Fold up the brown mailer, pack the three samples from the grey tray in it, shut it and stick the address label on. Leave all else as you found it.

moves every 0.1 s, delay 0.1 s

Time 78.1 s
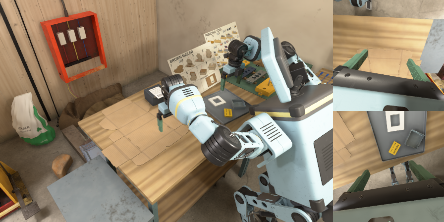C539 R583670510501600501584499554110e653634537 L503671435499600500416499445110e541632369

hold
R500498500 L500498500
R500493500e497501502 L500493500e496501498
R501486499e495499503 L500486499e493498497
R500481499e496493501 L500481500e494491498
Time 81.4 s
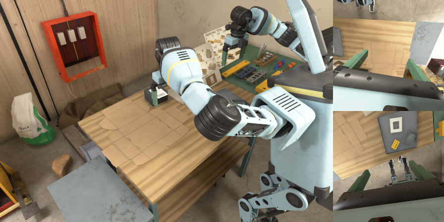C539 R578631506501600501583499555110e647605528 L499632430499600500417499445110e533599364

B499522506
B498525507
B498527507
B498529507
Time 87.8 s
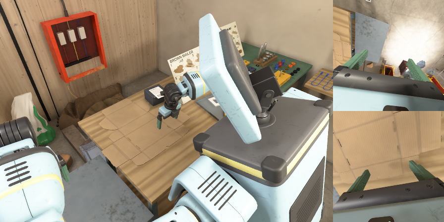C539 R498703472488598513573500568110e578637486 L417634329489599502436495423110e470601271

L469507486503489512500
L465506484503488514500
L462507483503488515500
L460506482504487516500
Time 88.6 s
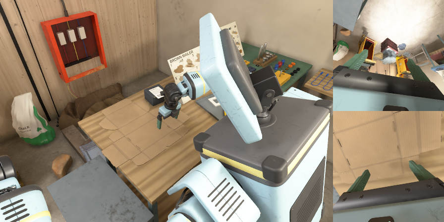C539 R498703472488598513573500568110e578637486 L384639313447585501473484405110e469614265

L457499487503491522500e495521498
L459498491503493522500e494521500
L461495496502495522500e492522503
L463492501501497522500e491521505
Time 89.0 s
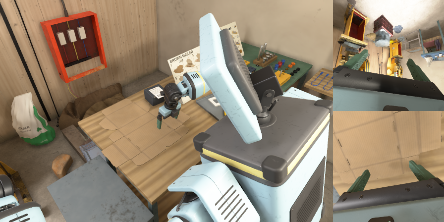C539 R498703472488598513573500568110e578637486 L366639308424564496491483402110e467623264

L466489508501499523500e492516506
L470487514500502523500e491514507
L474489519499504521500e490515508
L477486523498506521500e490512510
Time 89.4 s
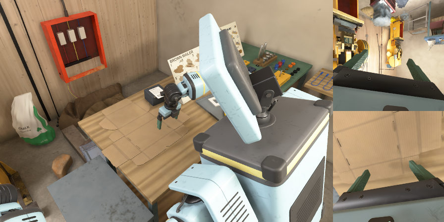C539 R498703472488598513573500568110e578637486 L351634312407536497496481402110e462632267

L481490529495508520500
L486490535494510519500
L491490540494512517500e490510512
L495490542493513515500e490505512
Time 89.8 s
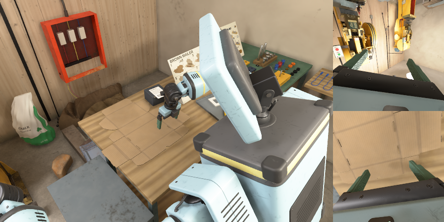C539 R498703472488598513573500568110e578637486 L344630325401508508490472405110e458638272

L498490544492514515500e491501512
L502494546491514513500e491498512
L505495545491514511500
L507498543491514510500
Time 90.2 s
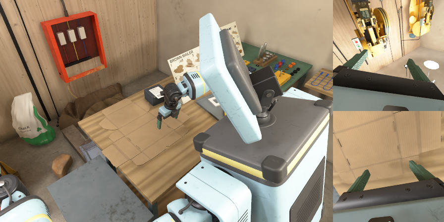C539 R498703472488598513573500568110e578637486 L343626345405490528478457413110e454639278

L509501540490513508500e493499511
L509501536490512507500e494496510
L509501533491511506500e495496509
L509505529492509505500e496497508
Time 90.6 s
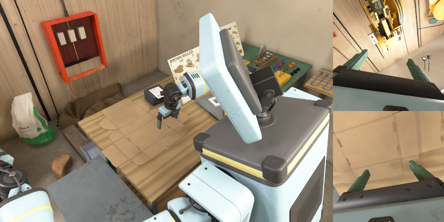C539 R498703472488598513573500568110e578637486 L347626362414485548469441425110e451638283

L508503524493508504500e497497506
L507503518493507503500e497497505
L505504514494505502500e498499504
L504501510496503502500e499498503
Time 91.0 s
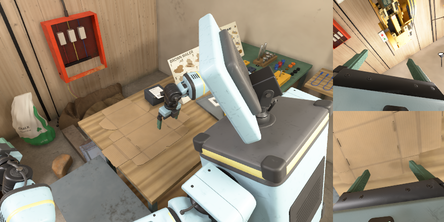C539 R498704472488598513573500568110e578637486 L350628372420486559465432436110e449637286

L503502507498502501500e499499502
Le500500500
hold
hold
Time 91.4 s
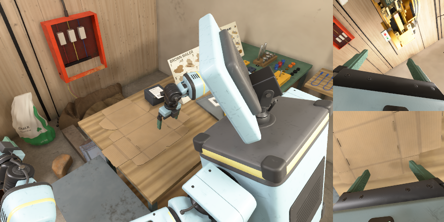C539 R498704472488598513573500568110e578637486 L351628374422487561464429439110e449637287

hold
hold
L501501502499501501500
L503502509497503501500
